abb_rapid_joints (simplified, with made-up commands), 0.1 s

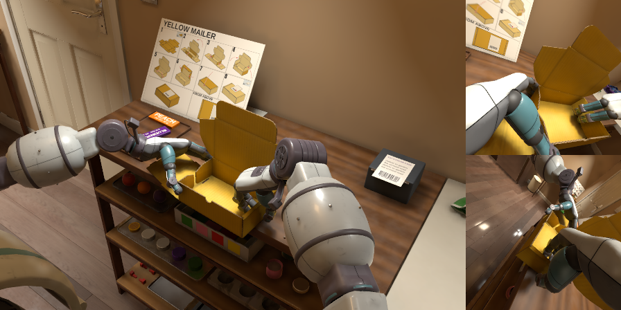R joints 78 40 -53 99 79 -70 -48, 733 -103 874, 21 -5 -98, 2 100 -5, 32, tips 22 34 153, 30 88 154, 6 86 154. L joints 54 43 -34 102 76 -43 47, 741 95 881, -9 -86 -50, -99 3 12, 119, tips 21 20 146, 30 -137 147, 7 -139 151. Torso joints 446. Base. Camera 56 -507 1624, 66 47 -59, 59 -81 1
T_ROB_R: MoveAbsJ [77.7,40.5,-53.4,99.0,78.8,-69.6,-48.1], v10, fine, tool0;
T_ROB_R: g_MoveTo 32.5;
T_ROB_R: Set_thumb [22.2,34.0,152.5];
T_ROB_R: Set_index [29.9,88.1,153.9];
T_ROB_R: Set_middle [5.7,85.6,153.7];
T_ROB_L: MoveAbsJ [53.6,42.6,-34.3,102.0,75.9,-42.5,47.3], v10, fine, tool0;
T_ROB_L: g_MoveTo 119.0;
T_ROB_L: Set_thumb [20.6,19.6,146.4];
T_ROB_L: Set_index [30.1,-137.3,147.1];
T_ROB_L: Set_middle [7.3,-139.1,151.0];
Set_torso [445.7];
Set_base [0.0,0.0,0.0];

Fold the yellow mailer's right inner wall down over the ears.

T_ROB_R: MoveAbsJ [77.9,40.2,-53.8,99.0,78.1,-70.0,-47.7], v20, fine, tool0;
T_ROB_R: g_MoveTo 28.9;
T_ROB_R: Set_thumb [22.2,36.0,152.5];
T_ROB_R: Set_index [29.9,85.1,153.9];
T_ROB_R: Set_middle [5.7,84.0,153.7];
T_ROB_L: MoveAbsJ [53.6,42.6,-34.3,102.0,75.9,-42.6,47.3], v10, fine, tool0;
T_ROB_L: Set_thumb [20.5,19.3,146.4];
T_ROB_L: Set_index [30.1,-136.3,147.1];
T_ROB_L: Set_middle [7.3,-139.4,151.4];
